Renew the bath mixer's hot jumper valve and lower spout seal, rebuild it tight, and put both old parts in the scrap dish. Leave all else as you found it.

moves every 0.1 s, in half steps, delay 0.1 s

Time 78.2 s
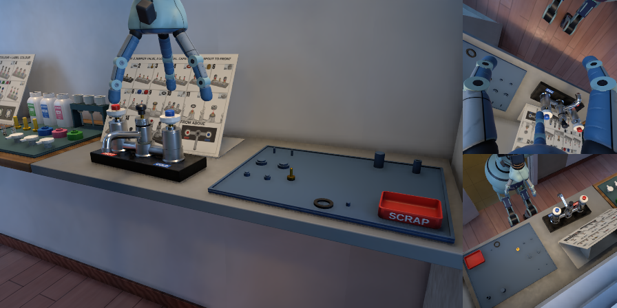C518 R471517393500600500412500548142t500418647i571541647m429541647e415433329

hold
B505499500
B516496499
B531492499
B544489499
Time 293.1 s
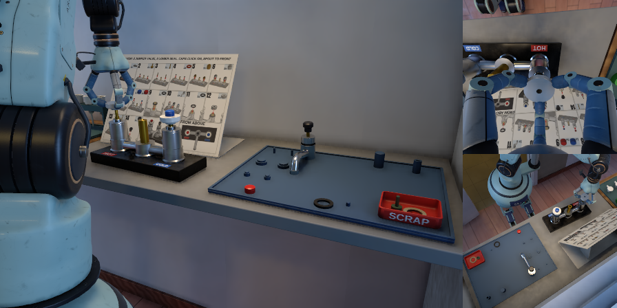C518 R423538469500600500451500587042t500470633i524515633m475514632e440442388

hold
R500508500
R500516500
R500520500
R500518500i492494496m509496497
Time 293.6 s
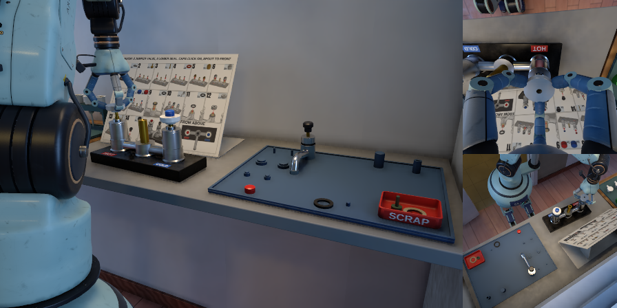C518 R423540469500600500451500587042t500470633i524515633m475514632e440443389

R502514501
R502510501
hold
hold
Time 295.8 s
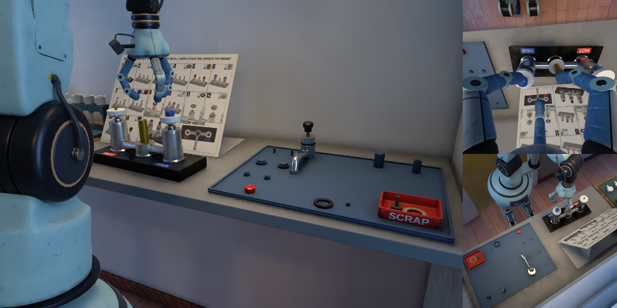C518 R455529446499600501451499587058t500463638i532518638m468518638e445435364

R584522443
R583528442
R579532444
R579536444
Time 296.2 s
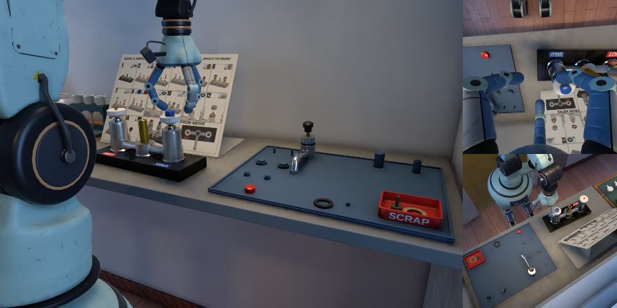C518 R473533433499600501451499587058t500463638i532518638m468518638e444434359

R581538445
R581540445
R577544448
R573546450
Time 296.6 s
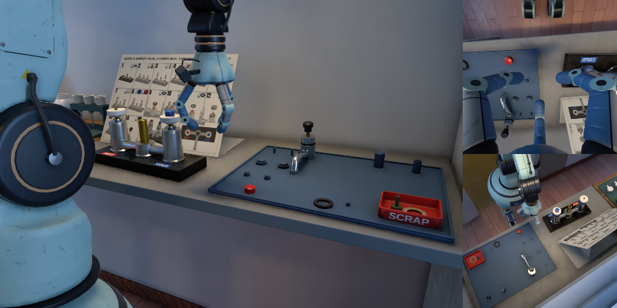C518 R491541420499600501451499587058t500463638i532518638m468518638e444434361

R565546457
R553548464
R534544478
R519540488
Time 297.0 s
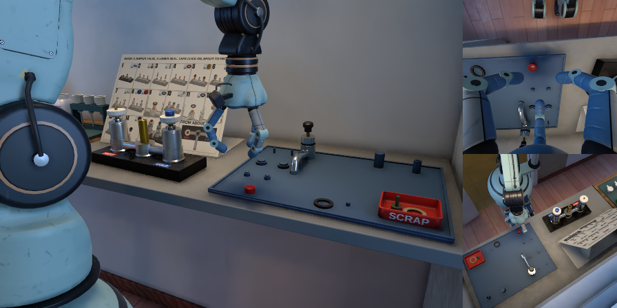C518 R505551411499600500451499587058t500463638i532518638m468518638e451436367

R507530495
R503520499
R500510500
hold
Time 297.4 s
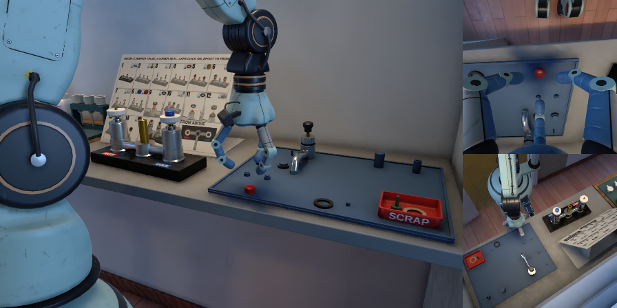C518 R507558409500600500451500587058t500463638i532518638m468518638e455437370

hold
hold
R500514500t500505495i495497494m505497494
R500528500t500505494
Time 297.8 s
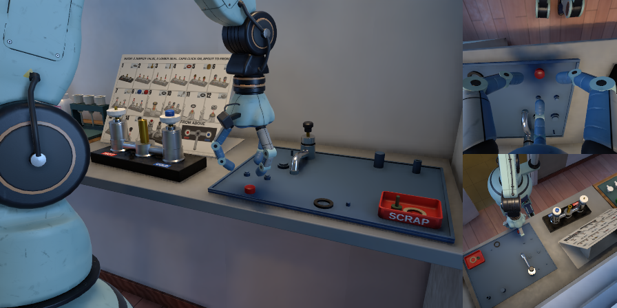C518 R507559409500600500451500587058t500463638i532518638m468518638e455437370

R500540500t500504495
R500544500i497498499m503498499
R500538500i498499500m502499500
R500528500t500501500
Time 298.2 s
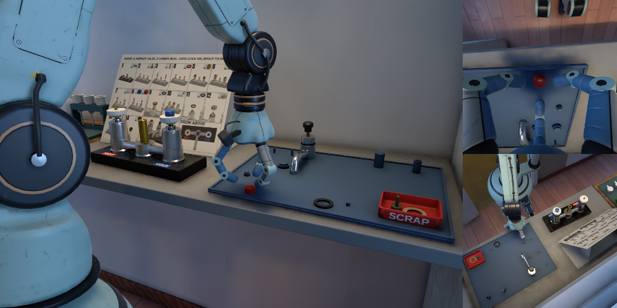C518 R507568409500600500451500587046t500468633i526515632m474515633e459439373

R500518500t500499502i498499499m503499499
R500512500t500503500i494497497m507496497
Rt500501500i498499499m502499499
Rt500504498i495497498m504497498
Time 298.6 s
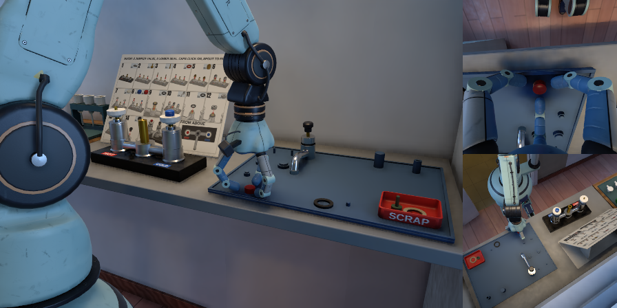C518 R507571409500600500451500587038t500470633i522513631m479513631e462441376

Rt500501500i503502502m496502502
Rt500501500
Rt500505500i498499502m503499502
Rt500506500m504498501
Rt500506500
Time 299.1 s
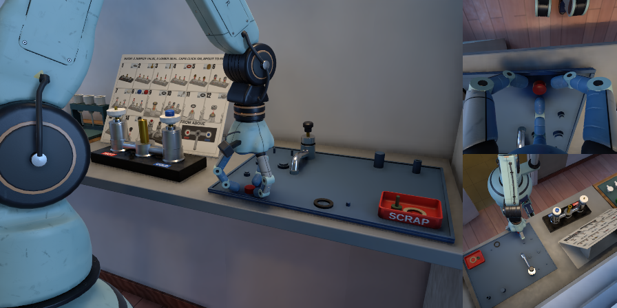C518 R507571409500600500451500587039t500472633i524514633m476514633e462441376

Rt500504500i496497500m505497500
Rt500503500i496497500m505497500
Rt500503500i496497500
Rt500503500i495498500m505497500
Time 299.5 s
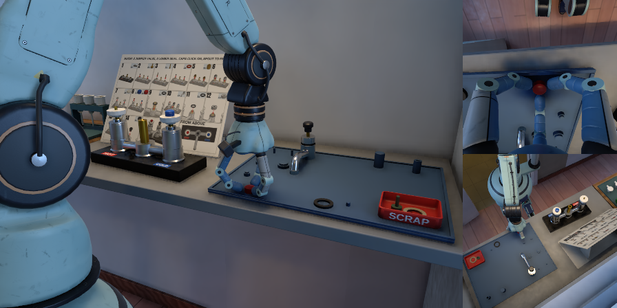C518 R507571409500600500451500587026t500478633i518510633m483510633e462441376

Rt500504500i495498500m505497500
Rt500504500i495498500m505497500
Rt500501499i497498498m503498498
Rt500505496i492495494m509495493
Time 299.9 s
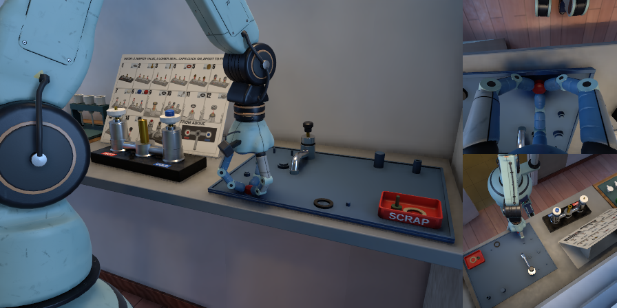C518 R507571409500600500451500587018t500481633i514508634m486508634e462441376

R500502500t500509493i487492489m514492488
R500500500t500511493i485492488m515491487
R500486500t500510494m514492489
R499472502
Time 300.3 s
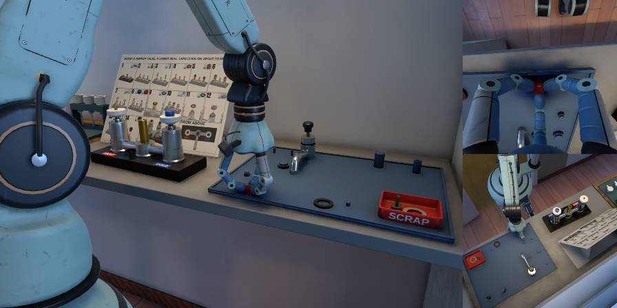C518 R507571409500600500451500587016t500482632i514507632m488507632e462441376

R489454507
R475442515
R458434529
R442432540
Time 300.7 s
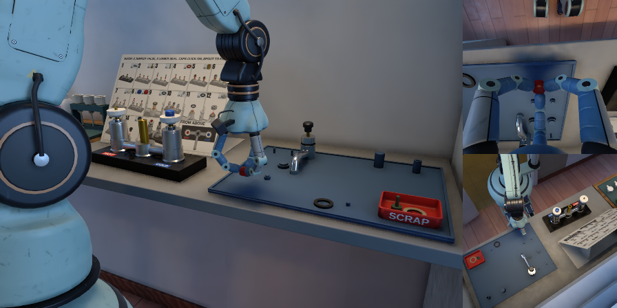C518 R503560411500600500451500587016t500482632i514507632m488507632e455438371

R433432547
R431434547
R430438549
R429438551
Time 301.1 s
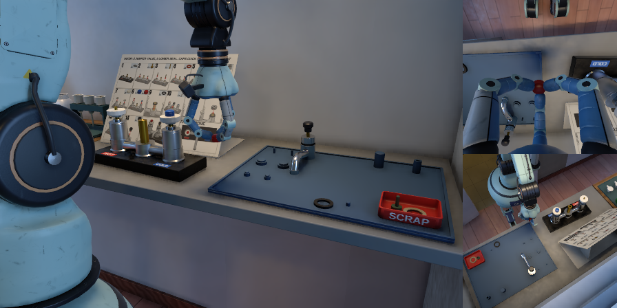C518 R487543423501600500451501587016t500482632i514507632m488508632e445434361

R428440553
R426444552
R423450552
R420456558
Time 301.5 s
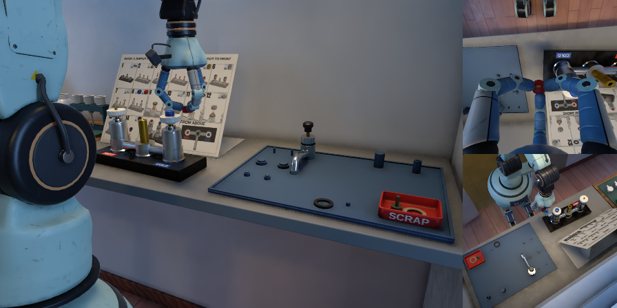C518 R471531435501600500451501587016t500482632i514507632m488508632e444434358

R416466560
R415476562
R413484562
R412492564
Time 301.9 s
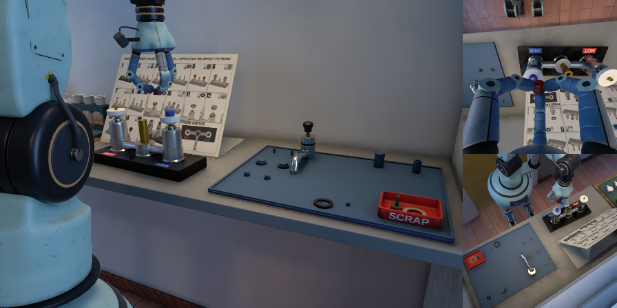C518 R454525446501600500451501587016t500482632i514507632m488508632e445434362

R412498564
R412502564
R416508560
R422516554
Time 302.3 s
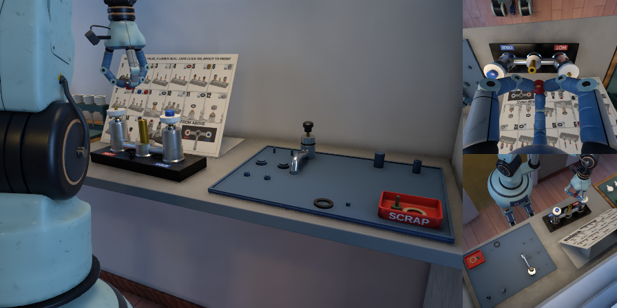C518 R433525462501600500451501587016t500482632i514507632m488508632e443438378

R438528543m513491490
R457536530
R478534517
R494528506
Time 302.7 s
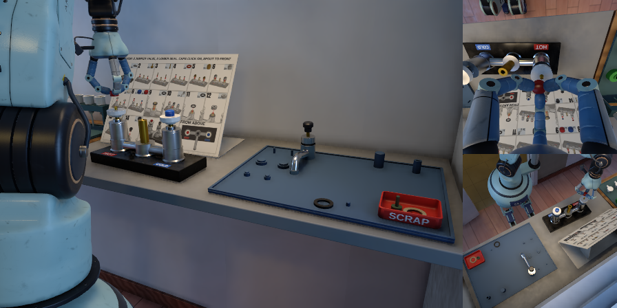C518 R423530468501600500451501587016t500482632i514507632m487507632e440441386

R500520500
R500512500
hold
R500502500
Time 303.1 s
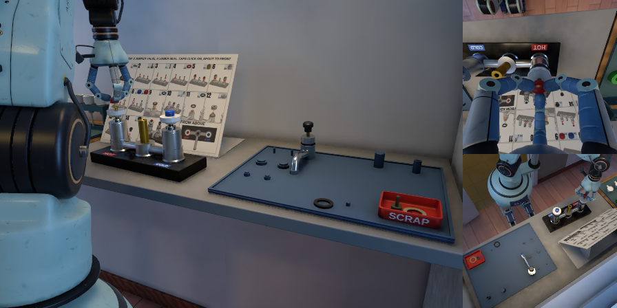C518 R423534469500600500451500587016t500482632i514507632m487507632e440442387

hold
hold
R502506501
R502514504
R501518503
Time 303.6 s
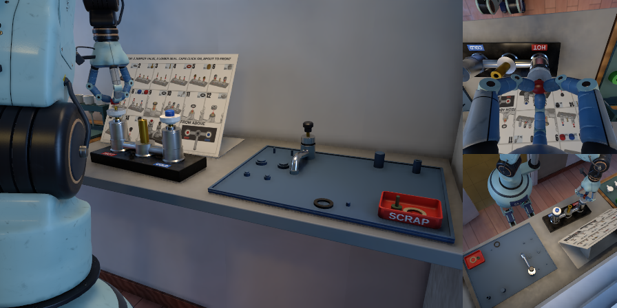C518 R423535469500600500451500587016t500482632i514507632m487507632e440442388

R500520500
R500516500
R500512500
R500508500
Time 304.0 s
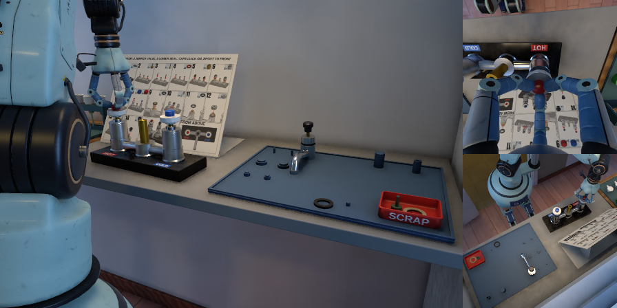C518 R423539469500600500451500587016t500482632i514507632m487507632e440443389

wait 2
R500500500
R500494500
R500492500
R500494500
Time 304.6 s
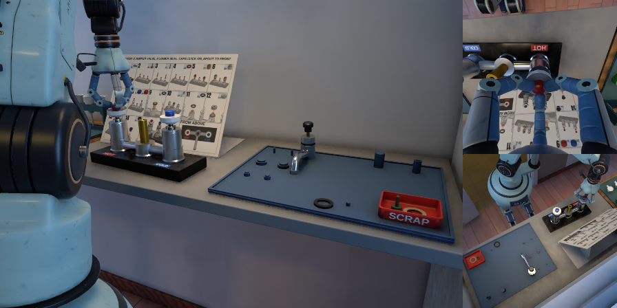C518 R423538469500600500451500587016t500482632i513507632m487507633e440443389

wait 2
R500498500t500505497i492496495m507495495
Rt500500499i499500500m501500500
R500500500t500498500i502501500m498501500
R500498500t500496500i504502500m496502500
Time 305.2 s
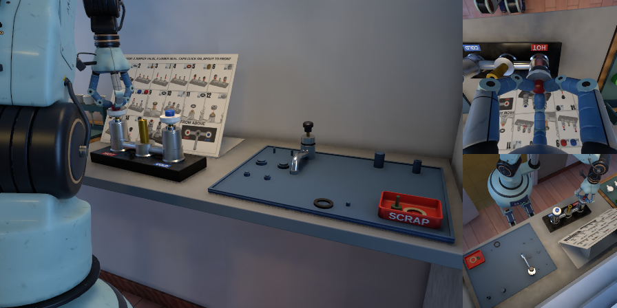C518 R423538469500600500451500587016t500482632i513507633m487507633e440443389

R500488500t500489501i510506500m489506499
R501472498t500487501i513508500m486508500
R509456493t500491500i510506500m489506500
R519446488m494504500
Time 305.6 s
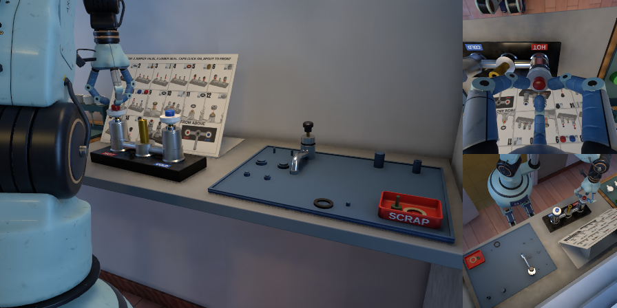C518 R423535469500600500451500587035t500472633i521512633m479512633e440442388

R544456472
R566476458
R580496450t500501500
R588510445
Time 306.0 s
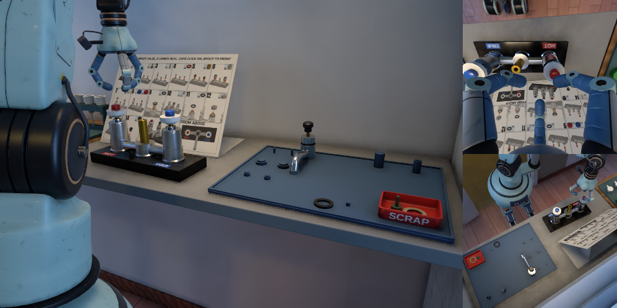C518 R435526462500600501451499587047t500468632i527515633m473516633e444438376

R589516443
R589520443
R589522443
R588520445
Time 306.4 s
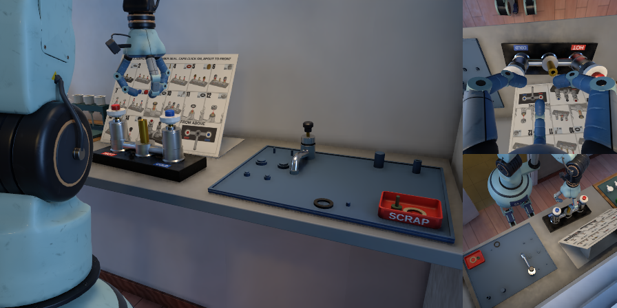C518 R452529451499600501451499587046t500469632i527515633m473516633e446436368

R591520444
R591520444
R589522443
R591522444
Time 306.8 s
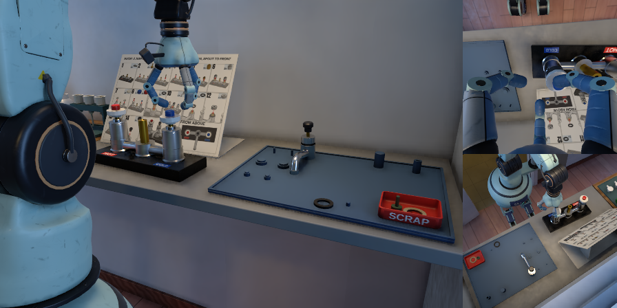C518 R472534438499600501451499587046t500469632i527515633m473516633e445434363

R591520444
R590520446
R590520446
R592522445
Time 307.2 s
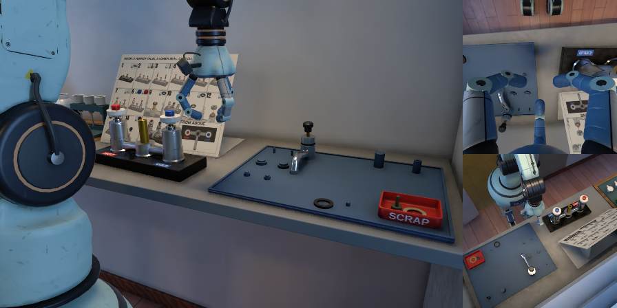C518 R491538425499600501451499587046t500469632i527515633m473516633e446434363

R591522444
R592520445
R592520445
R593522443
